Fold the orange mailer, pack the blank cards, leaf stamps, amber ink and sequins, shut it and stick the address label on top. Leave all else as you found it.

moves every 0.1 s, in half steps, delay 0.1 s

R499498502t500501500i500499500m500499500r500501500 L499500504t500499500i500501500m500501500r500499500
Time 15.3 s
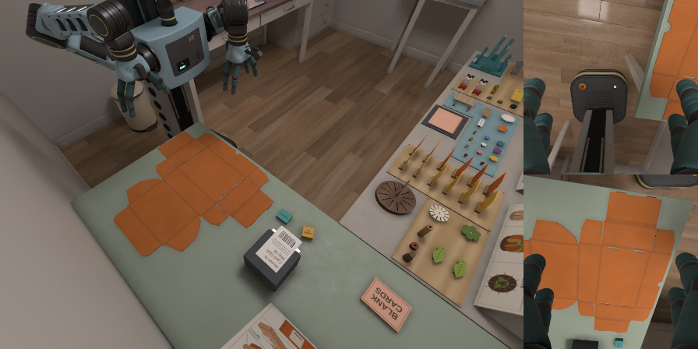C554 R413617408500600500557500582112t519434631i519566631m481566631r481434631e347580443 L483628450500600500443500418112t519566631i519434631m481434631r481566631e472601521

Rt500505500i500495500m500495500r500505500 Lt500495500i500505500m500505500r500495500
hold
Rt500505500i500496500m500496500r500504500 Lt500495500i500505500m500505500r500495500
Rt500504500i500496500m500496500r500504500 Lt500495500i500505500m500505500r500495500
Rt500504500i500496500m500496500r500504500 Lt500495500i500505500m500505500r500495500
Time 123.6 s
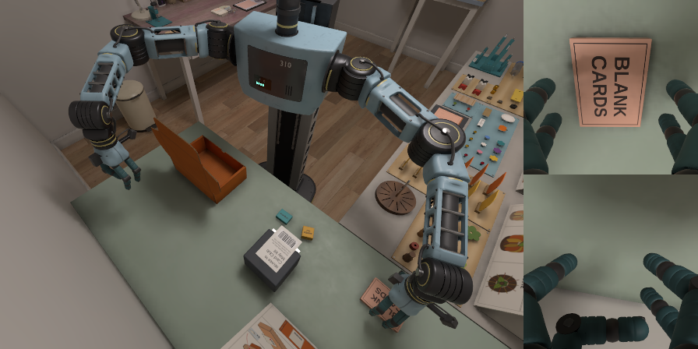C554 R396652360494599488589500454058t519463631i519537631m481537631r481520593e401594443 L585677278500600500428500430098t518557631i519443631m481443631r481556631e604605352

L501534504
hold
hold
hold
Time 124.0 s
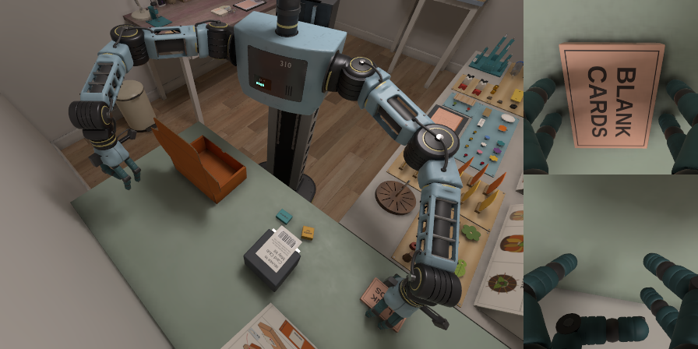C554 R396652360494599488589500454058t519463631i519537631m481537631r481520593e401594444 L586683278500600500428500430098t518557631i519443631m481443631r481556631e602608351

hold
hold
hold
L501496502
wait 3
Lt500494500i500506500m500505500r500495500
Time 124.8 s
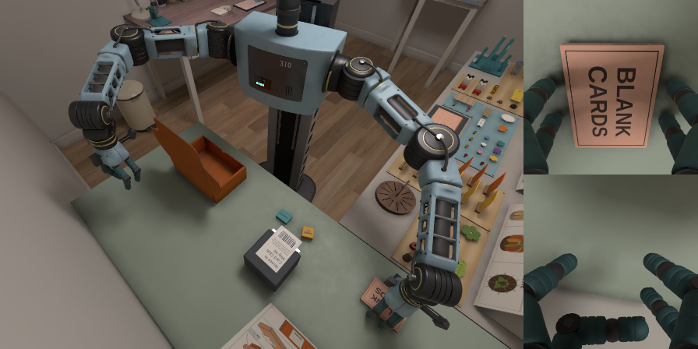C554 R396652360494599488589500454058t519463631i519537631m481537631r481520593e401594443 L586683278500600500428500430098t518557631i519443631m481443631r481556631e602608351

Lt500488500i500512500m500512500r500489500
Lt500488500i500512500r500489500
Lt500489500i500512500m500511500r500489500
Lt500498500i500503500m500503500r500498500
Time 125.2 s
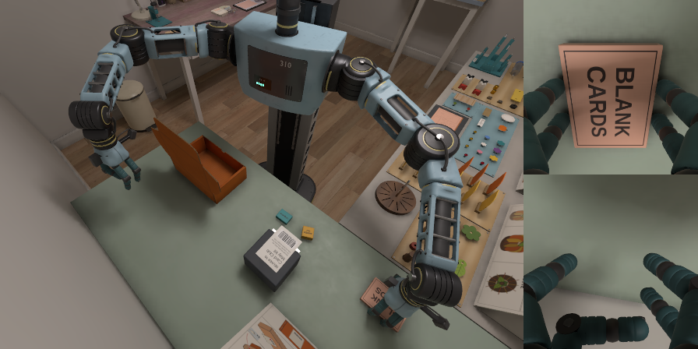C554 R396652360494599488589500454058t519463631i519537631m481537631r481520593e401594443 L586683278500600500428500430078t518546631i519453631m481453631r481547631e602608351

Lt500495500i500509500m500508500r500493500
Lt500490500i500516500m500515500r500486500
Lt500489500i500518500m500517500r500483500
Lt500489500
L501490504
L501480504
L501460504
L499444502
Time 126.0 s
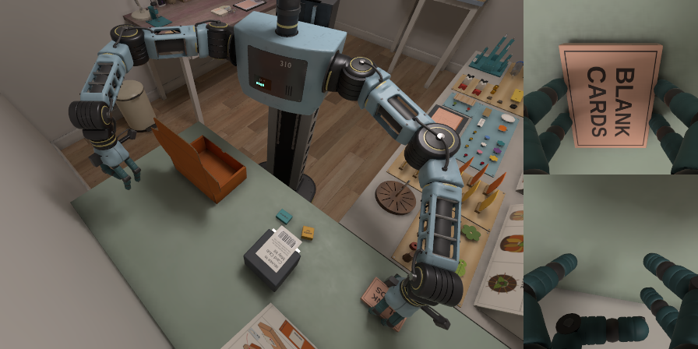C554 R396652360494599488589500454058t519463631i519537631m481537631r481520593e401594443 L586682278500600500428500430075t518545631i519455631m481455631r481545631e603608351

L499428502
L499424502
L501444504
L499470504
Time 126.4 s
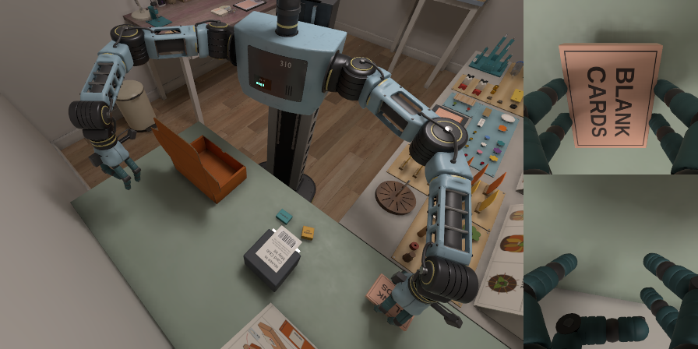C554 R396652360494599488589500454058t519463631i519537631m481537631r481520593e401594443 L586671278500600500428500430075t518545631i519455631m481455631r481545631e605604352

hold
hold
hold
L494456508500504500500
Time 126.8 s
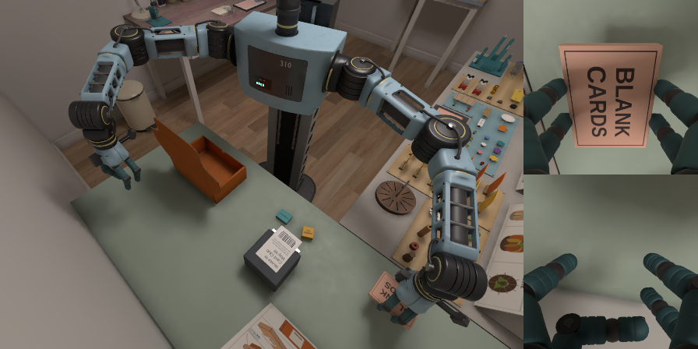C554 R396652360494599488589500454058t519463631i519537631m481537631r481520593e401594443 L586667278500600500428500430075t518545631i519455631m481455631r481545631e606603352

L485420519500510500500
L461422545500530500500
L438456572500550500500
L422486590500566500500
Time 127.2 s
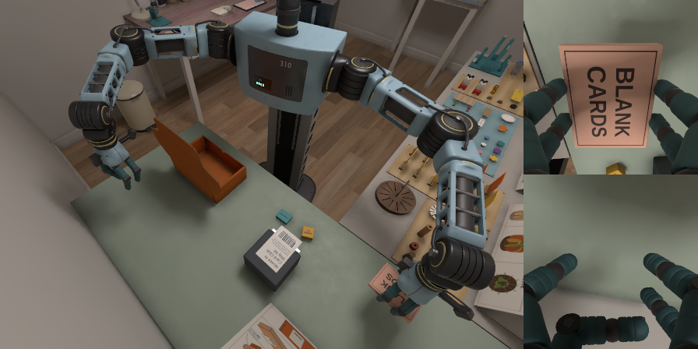C554 R396652360494599488589500454058t519463631i519537631m481537631r481520593e401594443 L582657283500600499421500438075t518545631i519455631m481455631r481545631e608600354

L416498598502570499500
L412500599502572499500e520496517
L411502601502572501500e510496512
L411502601502572501500e506498505
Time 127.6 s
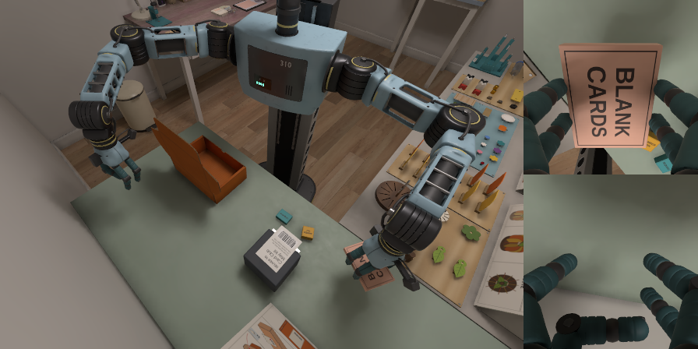C554 R396652360494599488589500454058t519463631i519537631m481537631r481520593e401593443 L567656299501600499403501476075t518545631i519455631m481455631r481545631e615600359

L411502601502572501500e498500499
L411500601502572501500e491500492
L411500601502572501500e483496486
L410502599502572501500
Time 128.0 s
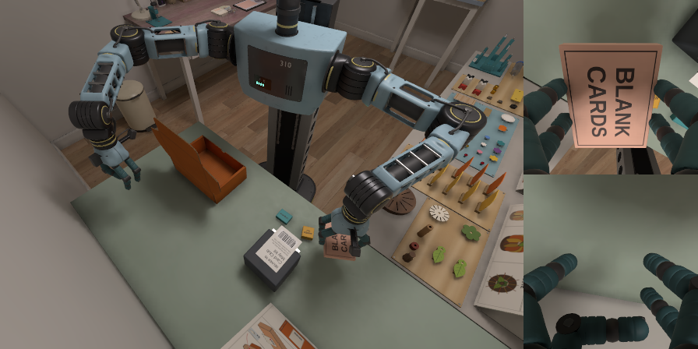C554 R396652360494599488589500454058t519463631i519537631m481537631r481520593e401594443 L551657316501600499402501520075t518545631i519455631m481455631r481545631e615600360

L410502597502572501500
L407502594502572501500
L404502593502572501500
L401502589502572501500
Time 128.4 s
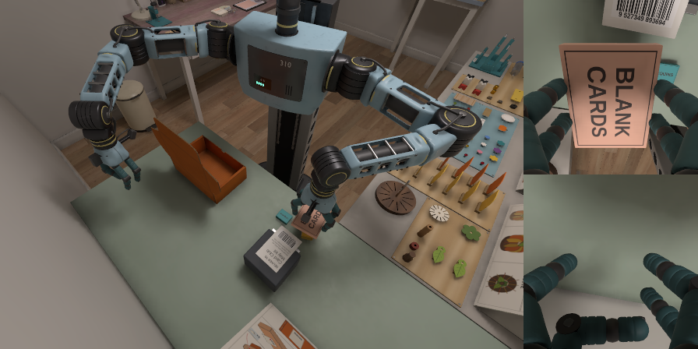C554 R396652360494599488589500454058t519463631i519537631m481537631r481520593e401593443 L535657332500600499419501559075t518545631i519455631m481455631r481545631e610599355

L398502586502572499500e416494454
L394502581502572499500e399490455
L392502580502572501500
L391502576502572501500
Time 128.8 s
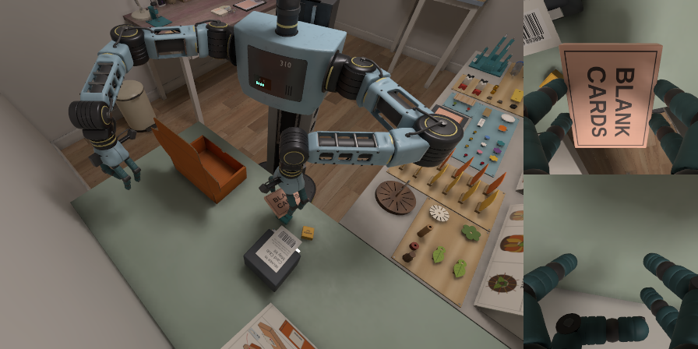C554 R396652360493599488589500454058t519463631i519537631m481537631r481520593e401594443 L517657347501600499452501588075t518545631i519455631m481455631r481545631e596598348

L388502574501570502500
L388502574501570502500
L388502574501572502500
L388502574501572502500
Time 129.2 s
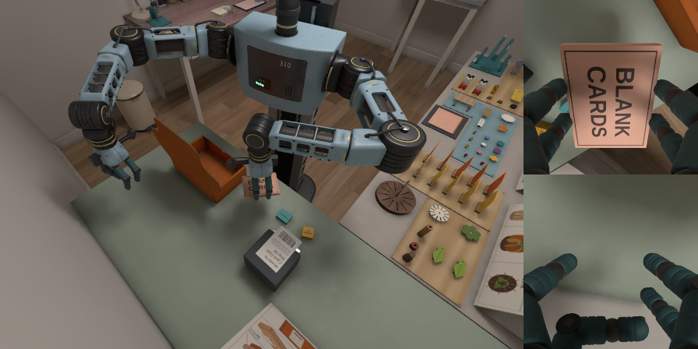C554 R396652360494599488589500454058t519463631i519537631m481537631r481520593e401594443 L498658359501600499493501600075t518545631i519455631m481455631r481545631e575598343

L388502572501572502500
L388502572502572501500e376502526
L388500574502572501500e376498538
L388500574501572504500
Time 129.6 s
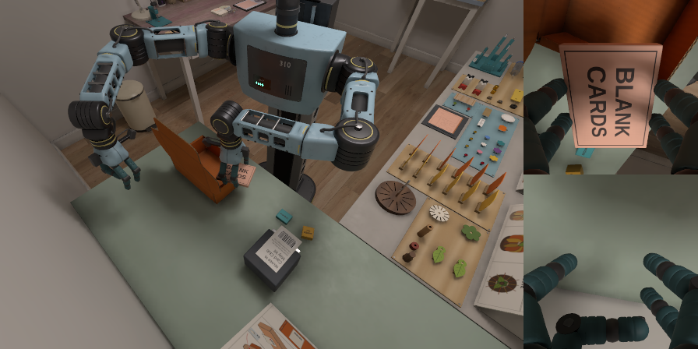C554 R396652360494599488589500454058t519463631i519537631m481537631r481520593e401594443 L478658372502600500536500593075t518545631i519455631m481455631r481545631e552598345

L396502570501568504500
L427500549501548504500
L466500527
hold
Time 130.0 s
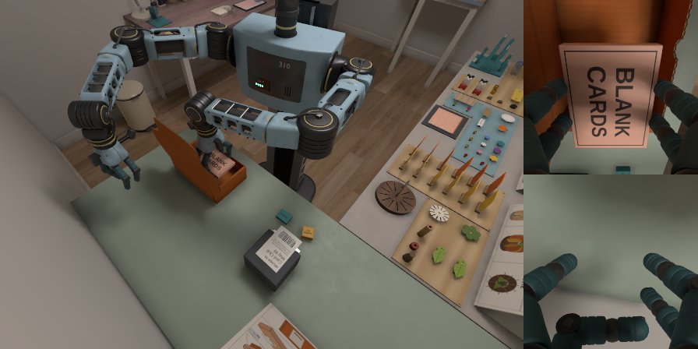C554 R395652360494599488589500454058t519463631i519537631m481537631r481520593e401594444 L462658382501600500567499574074t518545631i519455631m481455631r481545631e533599353

hold
hold
hold
hold
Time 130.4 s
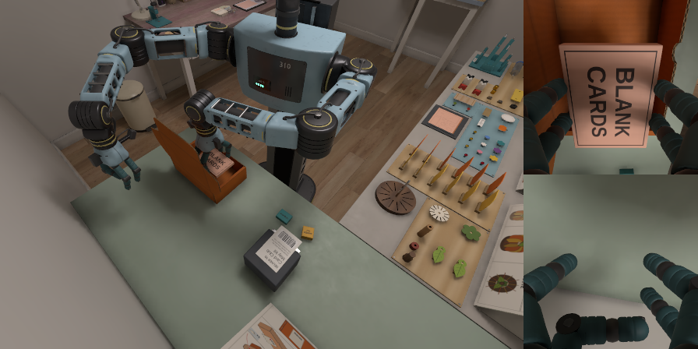C554 R396652360494599488589500454058t519463631i519537631m481537631r481520593e401594443 L461658383500600500568500574074t518545631i519455631m481455631r481545631e532599354

L502500499
hold
L504500499
hold
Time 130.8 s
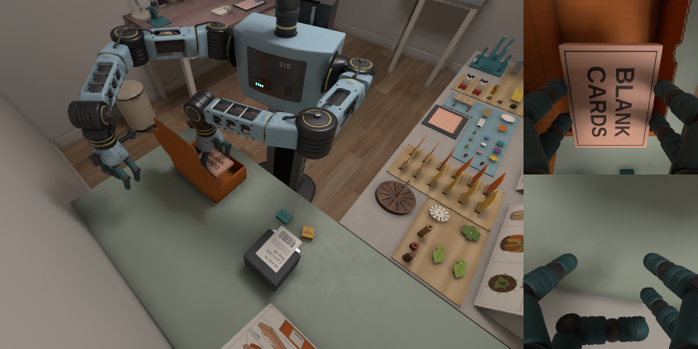C554 R396652360494599488589500454058t519463631i519537631m481537631r481520593e401594444 L461659383500600500568500574074t518545631i519455631m481455631r481545631e532599354

hold
L503536497
L503574495500498500500
L503604495
L503604497
